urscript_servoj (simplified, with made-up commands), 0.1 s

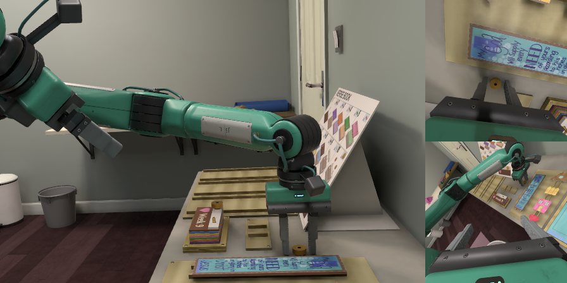R joints 56 33 -27 116 -89 87 18, 557 -90 282, 14 78 -60, 78 -47 -42, 110. L joints 80 11 -81 40 -102 86 -50, 817 147 10, 0 0 -100, -98 -21 0, 37. Torso joints 545. Camera 870 -590 354, -26 95 -18, 96 26 -6
right: servoj([0.9783, 0.5772, -0.4693, 2.0240, -1.5561, 1.5127, 0.3192])
right: rq_move(0)
left: servoj([1.3995, 0.1908, -1.4078, 0.6956, -1.7882, 1.5023, -0.8645])
left: rq_move(168)
set_torso([0.545])

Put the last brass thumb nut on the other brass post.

left: servoj([1.4002, 0.1872, -1.4067, 0.6849, -1.7864, 1.5031, -0.8686])
left: rq_move(217)
